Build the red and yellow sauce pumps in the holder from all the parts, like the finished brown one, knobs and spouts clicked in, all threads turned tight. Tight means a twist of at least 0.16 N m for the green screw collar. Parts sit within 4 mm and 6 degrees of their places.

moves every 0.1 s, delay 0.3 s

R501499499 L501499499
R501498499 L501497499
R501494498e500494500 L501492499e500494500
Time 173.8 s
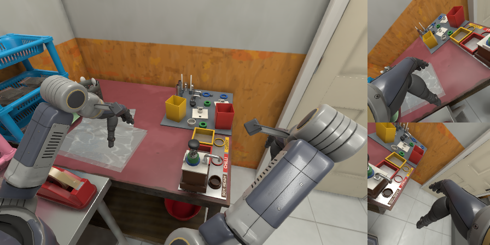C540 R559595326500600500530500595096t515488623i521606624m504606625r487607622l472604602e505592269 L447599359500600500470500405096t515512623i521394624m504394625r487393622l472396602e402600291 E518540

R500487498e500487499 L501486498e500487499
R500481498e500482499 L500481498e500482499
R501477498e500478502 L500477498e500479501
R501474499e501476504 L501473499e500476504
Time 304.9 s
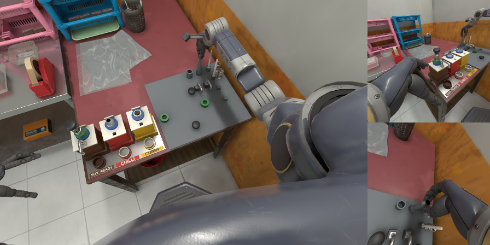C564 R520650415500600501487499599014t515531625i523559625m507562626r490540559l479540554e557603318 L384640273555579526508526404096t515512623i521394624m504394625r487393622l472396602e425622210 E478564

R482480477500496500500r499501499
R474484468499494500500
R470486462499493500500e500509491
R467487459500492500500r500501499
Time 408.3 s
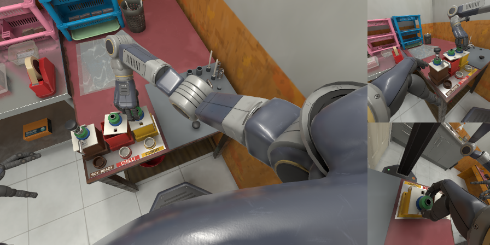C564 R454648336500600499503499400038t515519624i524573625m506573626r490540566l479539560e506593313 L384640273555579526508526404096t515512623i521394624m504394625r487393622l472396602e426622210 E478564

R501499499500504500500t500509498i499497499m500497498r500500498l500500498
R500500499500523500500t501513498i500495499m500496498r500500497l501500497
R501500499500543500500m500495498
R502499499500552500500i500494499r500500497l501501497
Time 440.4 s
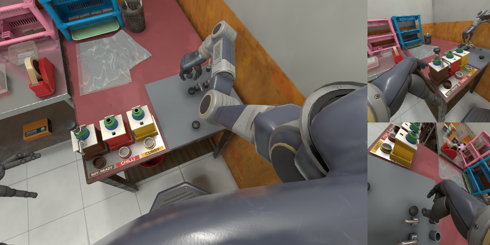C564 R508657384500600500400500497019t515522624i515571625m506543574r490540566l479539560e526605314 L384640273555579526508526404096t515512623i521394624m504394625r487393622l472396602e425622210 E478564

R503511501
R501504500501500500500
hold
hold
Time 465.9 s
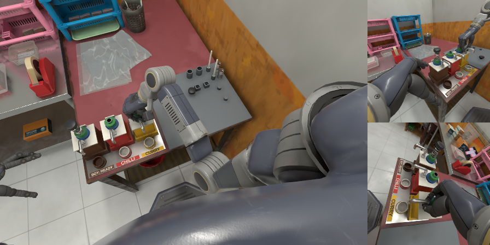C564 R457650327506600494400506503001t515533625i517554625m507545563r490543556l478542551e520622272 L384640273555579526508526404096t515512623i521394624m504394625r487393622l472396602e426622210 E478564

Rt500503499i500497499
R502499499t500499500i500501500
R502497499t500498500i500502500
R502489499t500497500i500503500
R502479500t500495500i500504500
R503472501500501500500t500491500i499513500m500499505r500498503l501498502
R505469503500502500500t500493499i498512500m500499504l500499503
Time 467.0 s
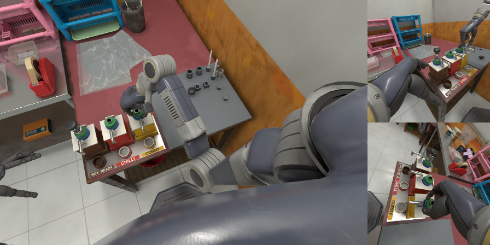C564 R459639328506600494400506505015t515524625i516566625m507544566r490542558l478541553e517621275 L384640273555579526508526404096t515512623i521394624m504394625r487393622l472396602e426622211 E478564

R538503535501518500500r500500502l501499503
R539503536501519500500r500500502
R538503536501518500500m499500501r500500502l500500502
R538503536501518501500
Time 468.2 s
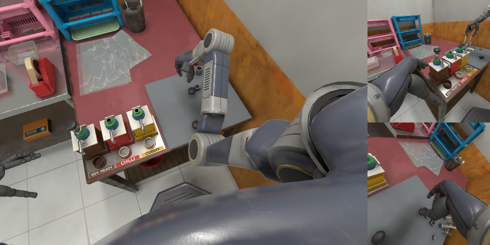C564 R503639372499600495431503572017t515524624i515570625m506543574r490541566l478539560e517618288 L384640273555579526508526404096t515512623i521394624m504394625r487393622l472396602e425622210 E478564

R538503536502519499500e500487523
R537503535502519499500e501486524
R535503533502517499500e504487524
R532504530502515499500
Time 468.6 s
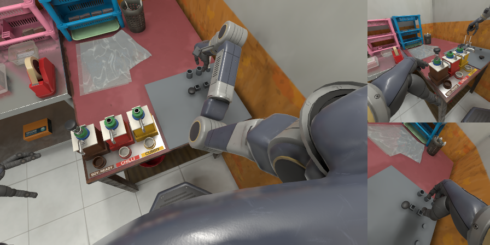C564 R519640389498600497455502589017t515524624i515570625m506543574r490541566l478539560e518614298 L384640273555579526508526404096t515512623i521394624m504394625r487393622l472396602e425622210 E478564

R523508522501512499500
R514511514501508499500
R506508506
R502503501
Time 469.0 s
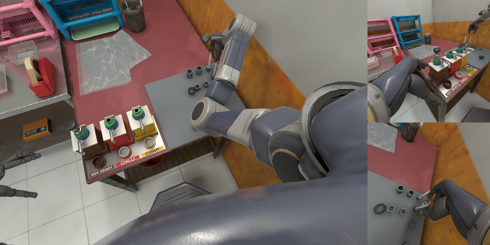C564 R535642404499600499479501598017t515524624i515570625m506543574r490541566l478539560e519607308 L384640273555579526508526404096t515512623i521394624m504394625r487393622l472396602e425622210 E478564

hold
hold
hold
hold
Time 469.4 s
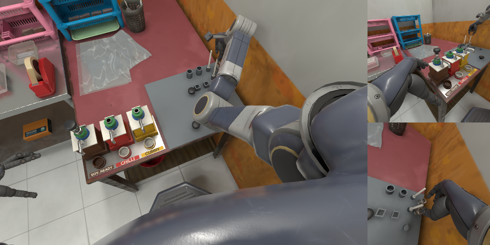C564 R539646408500600500486500599017t515524624i515570625m506543574r490541566l478539560e521606310 L384639273555579526508526404096t515512623i521394624m504394625r487393622l472396602e425622210 E478564

hold
R500499499
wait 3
R500509498500501500500t500504500i500496500
R500517497
R500519497
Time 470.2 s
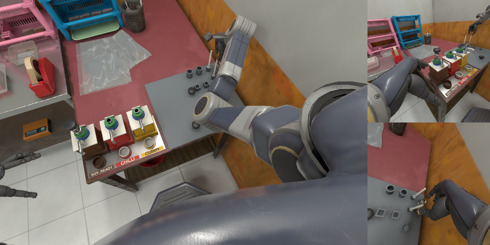C564 R538646408500600500486500599017t515524624i515570625m506543574r490541566l478539560e521607310 L384639273555579526508526404096t515512623i521394624m504394625r487393622l472396602e425622210 E478564

R501517499t500503500i500496500
R501511499t500503500i500496500
R501505499
R501501499t500503500i500496500
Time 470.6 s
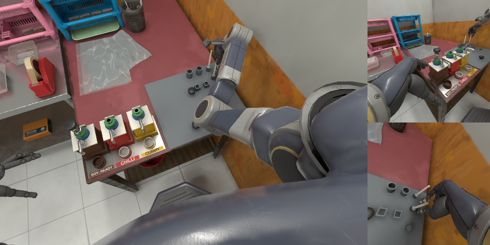C564 R538653407500600500487500599012t515528624i516566625m506543574r490541566l478539560e521608309 L384639273555579526508526404096t515512623i521394624m504394625r487393622l472396602e425622210 E478564

R501500499t500503500i500496500
Rt500503500i500496500
Rt500503500i500495500
Rt500503500i500495500
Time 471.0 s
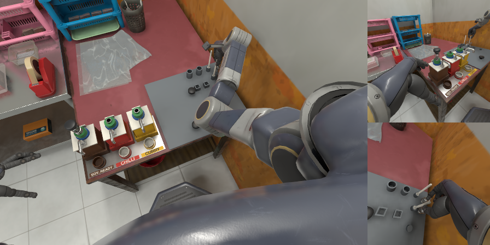C564 R538655407500600500487500599006t515531624i516562625m506543574r490541566l478539560e522609308 L384639273555579526508526404096t515512623i521394624m504394625r487393622l472396602e425622210 E478564

Rt500503500i501495500
Rt500503500i501495500
Rt499500500i500498500
Rt500504499i500495498m500500499l501500499
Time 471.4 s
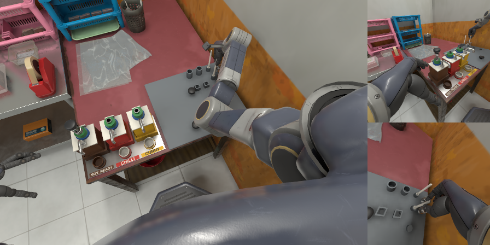C564 R538655407500600500487500599000t515535624i516556626m506543574r490541566l478539560e522609308 L384639273555579526508526404096t515512623i521394624m504394625r487393622l472396602e425622210 E478564

R501499499t501509497i501492496m501500497r500500497l501500497
R501496499t502512496i502490496
R501491499t501511496m500500497
R500487499t501511497i502490497m500500497r500500497l501501497
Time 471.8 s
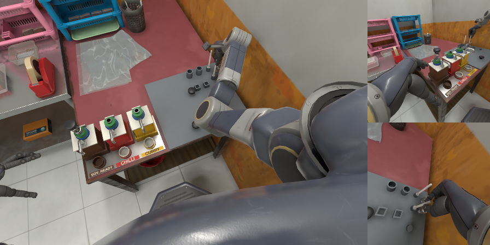C564 R538655407500600500487500599000t515534624i516554625m506543574r490541566l479539560e522609308 L384639273555579526508526404096t515512623i521394624m504394625r487393622l472396602e425622210 E478564

R500484499t501510497i502489496m500500497
R501481500m500500497r500500497
R500480499m500500497r500500497l500500498
R494478495500499500500
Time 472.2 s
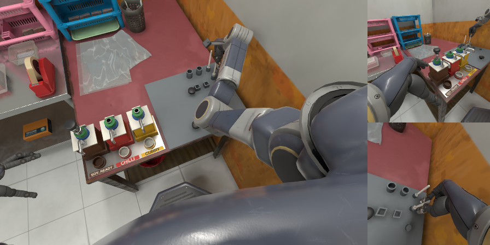C564 R538651407500600500487500599000t515536624i517554625m506543570r490541562l479539556e521608308 L384639273555579526508526404096t515512623i521394624m504394625r487393622l472396602e425622210 E478564

R487478489500498500500i501490496m500500497r500501497l500500498e489498496
R477481482500497500500
R468484475499496500500
R463486471499495500500m500501498r499501499l500501499
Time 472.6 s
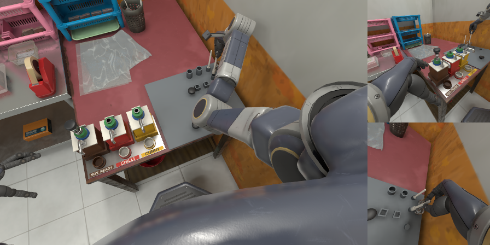C564 R536642406500600500486500599000t515536624i517554625m506543567r491541559l479540553e520607309 L384639273555579526508526404096t515512623i521394624m504394625r487393622l472396602e425622210 E478564

R461487470500494500500
R460487470500494501500
R460486470499494501500
R460486470499494500500t502510497m500501499r500501499l500501499e490503480
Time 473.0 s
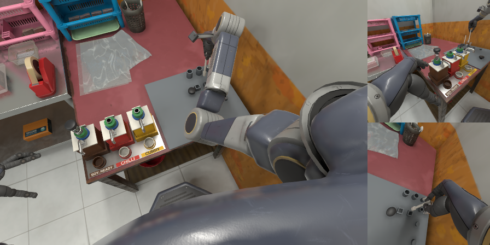C564 R521635395500600500480500598000t515536624i516554625m506544564r490542557l479540552e514610301 L384640273555579526508526404096t515512623i521394624m504394625r487393622l472396602e425622210 E478564

R460487470499494500500e490502480
R460487470499494500500e492503482
R460487469499494500500e493502484
R461486469499495500500e493501485
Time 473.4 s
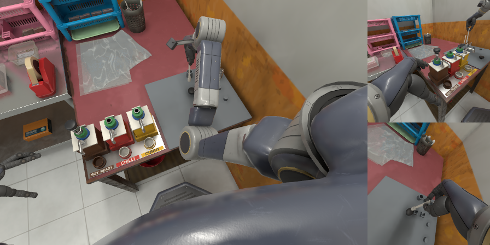C564 R503629382500600500471500596000t516536624i516554625m506545563r490543556l478541551e511614291 L384640273555579526508526404096t515512623i521394624m504394625r487393622l472396602e425622210 E478564

R461486470500495501500e492499486
R461486470500494501500
R460486470499494500500
R460486470499494500500
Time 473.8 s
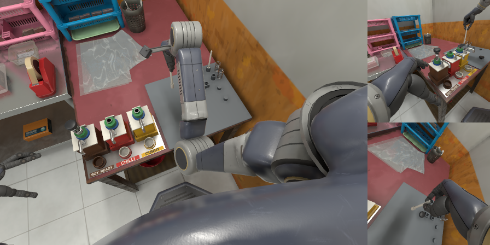C564 R483622366500600500462500592000t516536624i516554625m506546563r490543556l478542551e507615281 L384640273555579526508526404096t515512623i521394624m504394625r487393622l472396602e425622210 E478564

R461487470500494500500
R461486470500495500500
R461486470500495500500
R460488470500494501500e486491489
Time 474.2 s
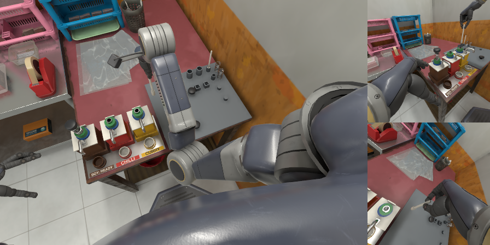C564 R467617355500600500455500589000t516536624i516554625m506546563r490543556l478542551e504614277 L384640273555579526508526404096t515512623i521394624m504394625r487393622l472396602e426622210 E478564

R460492469499494501500
R460493469499494500500
R462495471500494500500
R468499475500495501500
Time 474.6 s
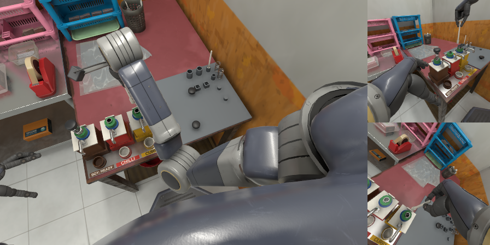C564 R448612341500600500447500585000t516536624i516554625m506546563r490543556l478542551e499611273 L384640273555579526508526404096t515512623i521394624m504394625r487393622l472396602e426622210 E478564

R475503480500496501500
R485509487
R493514493
R498510497
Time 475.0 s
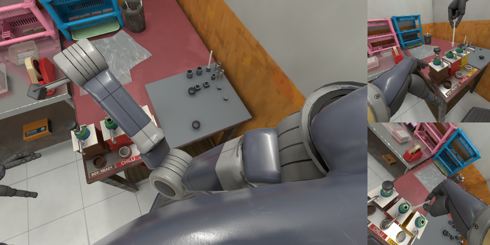C564 R432611329500600499441501580000t516536624i516554625m506546563r490543556l478542551e495607269 L384640273555579526508526404096t515512623i521394624m504394625r487393622l472396602e426622211 E478564

R500504499
hold
hold
hold
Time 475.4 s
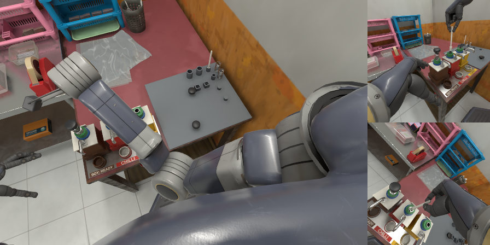C564 R428615327500600500440500580000t516536624i516554625m506546563r490543556l478542551e496608268 L384640273555579526508526404096t515512623i521394624m504394625r487393622l472396602e426622211 E478564

R502499499
hold
R502501500500499500500
R502502501
hold
R502500500
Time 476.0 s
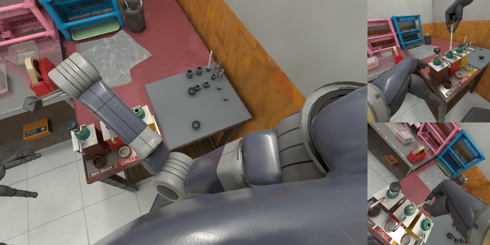C564 R428616327500600499440500580000t516536624i516554625m506546563r490543556l478542551e496609268 L384640273555579526508526404096t515512623i521394624m504394625r487393622l472396602e426622211 E478564

hold
R502500499
hold
hold
hold
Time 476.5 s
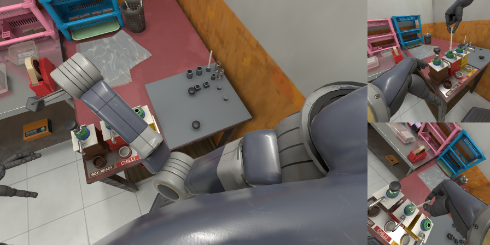C564 R429617327500600499439500579000t516536624i516554625m506546563r490543556l478542551e496609268 L384640273555579526508526404096t515512623i521394624m504394625r487393622l472396602e426622211 E478564

hold
hold
R502499500
hold
hold
R502499499
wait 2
R501500499
R500501499
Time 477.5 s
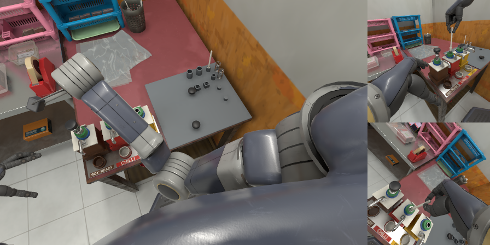C564 R429616327500600499439500579000t516536624i516554625m506546563r490543556l478542551e496609268 L384640273555579526508526404096t515512623i521394624m504394625r487393622l472396602e426622211 E478564

R501502499
R501503499
R501504500
R502504500
R502502499
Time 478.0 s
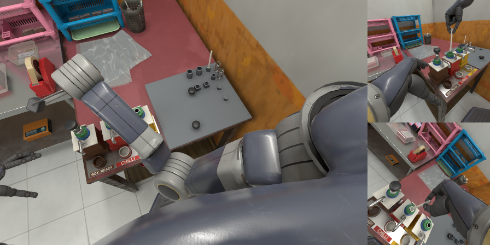C564 R429617327500600499439500579000t516536624i516554625m506546563r490543556l478542551e497609268 L384640273555579526508526404096t515512623i521394624m504394625r487393622l472396602e426622211 E478564

hold
hold
hold
R502503499501500501500
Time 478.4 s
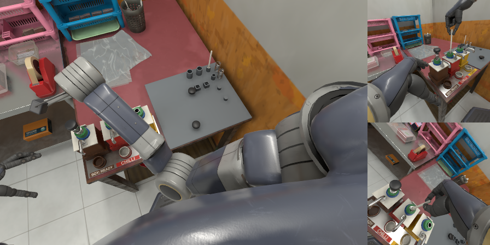C564 R429619327500600499439500579000t516536624i516554625m506546563r490543556l478542551e497610267 L384640273555579526508526404096t515512623i521394624m504394625r487393622l472396602e426622211 E478564

R503509498502500501500
R504517497502500502500
R504523497502501502500e515511493
R503526498e513509494
